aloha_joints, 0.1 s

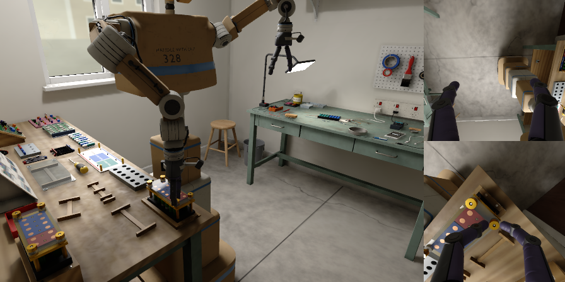R joints 86 26 -134 83 -44 1 -164, 394 -288 892, 0 0 -100, 68 -73 0, 20, tips 0 -18 146, 0 18 146. L joints 135 39 -116 108 -84 33 -118, 362 305 1242, 0 0 -100, 0 -100 0, 126, tips 0 75 146, 0 -74 147. Torso joints 665. Base. Camera 984 -708 1371, -67 65 -36, 70 72 0
[2.353, 0.687, -2.028, 1.884, -1.467, 0.574, -2.051, 1.00, 0.000, 0.075, 0.146, 0.000, -0.074, 0.147, 1.506, 0.456, -2.340, 1.454, -0.767, 0.019, -2.857, 0.16, 0.000, -0.018, 0.146, 0.000, 0.018, 0.146, 0.665, 0.000, 0.000, 0.000]

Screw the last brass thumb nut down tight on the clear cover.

[2.353, 0.687, -2.028, 1.885, -1.467, 0.574, -2.051, 1.00, 0.000, 0.075, 0.146, 0.000, -0.074, 0.147, 1.508, 0.455, -2.342, 1.455, -0.767, 0.019, -2.862, 0.10, 0.000, -0.016, 0.146, 0.000, 0.014, 0.146, 0.665, 0.000, 0.000, 0.000]
